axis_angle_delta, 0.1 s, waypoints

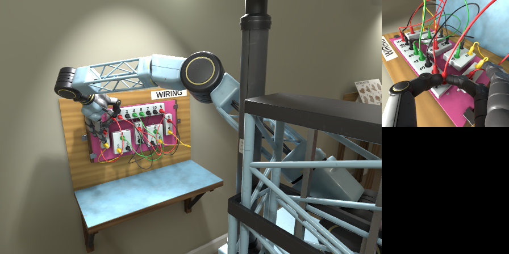R -118 905 1061, 63 44 -64, -72 1 -70, 4, tips 0 -17 159, 30 94 176, 0 11 161, -30 95 177. Base. Camera -499 -143 1342, 58 76 -29, 79 -61 -1

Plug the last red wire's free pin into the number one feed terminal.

position: 0.0 0.1 0.0; gripper: 0.0; thumb: 0.0 0.9 -0.5; index: 0.0 0.0 0.0; middle: 0.0 -1.3 -0.8; ring: 0.0 0.0 0.0
base: 0.0 0.0 0.0
